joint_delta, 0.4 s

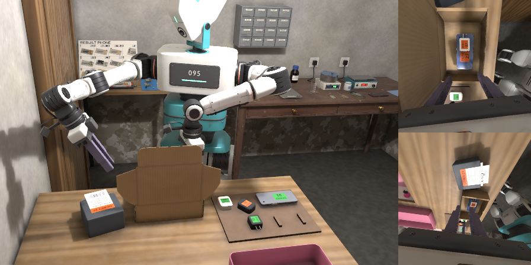R joints 89 21 -64 29 97 -106 -95, 603 -204 231, -15 48 -87, -95 -30 0, 26. L joints 104 15 -112 93 -77 71 10, 451 37 118, 1 0 -100, -89 -45 -1, 79. Torso joints 395. Base. Camera 1541 173 818, -90 -9 -43, -12 99 4

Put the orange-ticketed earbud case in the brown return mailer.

R500500500500500500501500 L535696448649462484572500 B500500500
